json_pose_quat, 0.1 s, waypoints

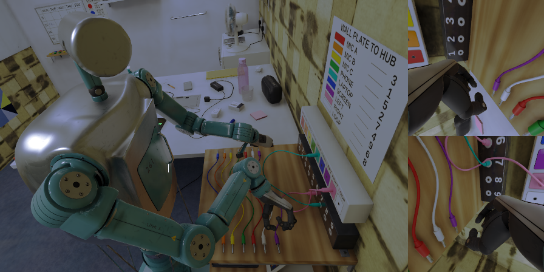R 491 -95 61, -7 -67 -74, 98 8 -17, 7, tips 17 31 106, 18 63 108, 6 43 74. L 476 336 57, -13 67 -73, -99 -1 17, 7, tips 17 -31 107, 18 -63 108, 6 -43 74. Base. Camera 395 -504 778, -16 78 -60, 99 8 -15
{"right": {"position": [0.491, -0.095, 0.061], "rotation": [0.208, 0.610, 0.704, -0.299], "gripper": 0.007, "thumb": [0.017, 0.031, 0.106], "index": [0.018, 0.063, 0.108], "middle": [0.006, 0.043, 0.074]}, "left": {"position": [0.476, 0.336, 0.057], "rotation": [0.193, -0.639, 0.677, 0.309], "gripper": 0.007, "thumb": [0.017, -0.031, 0.107], "index": [0.018, -0.063, 0.108], "middle": [0.006, -0.043, 0.074]}, "base": [0.000, 0.000, 0.000]}

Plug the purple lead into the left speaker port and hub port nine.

{"right": {"position": [0.491, -0.095, 0.037], "rotation": [0.200, 0.624, 0.690, -0.307], "thumb": [0.018, 0.030, 0.106], "index": [0.017, 0.063, 0.107], "middle": [0.006, 0.043, 0.075]}, "left": {"position": [0.475, 0.337, 0.038], "rotation": [0.193, -0.642, 0.675, 0.309], "thumb": [0.017, -0.031, 0.106], "middle": [0.006, -0.043, 0.075]}, "base": [0.000, 0.000, 0.001]}
